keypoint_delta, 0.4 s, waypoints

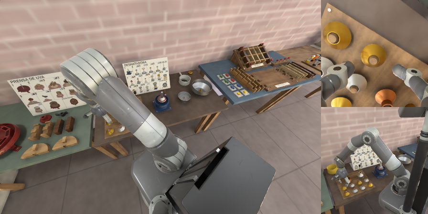R -416 719 424, -1 100 2, -72 -2 69, 63, tips 0 -45 176, 30 125 156, 0 41 178, -30 124 157. Base. Camera 792, 0 80 59, 100 0 0

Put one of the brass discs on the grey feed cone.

R501550497499501500492498506t500501500i500500500m500500500r500500500 B500500500
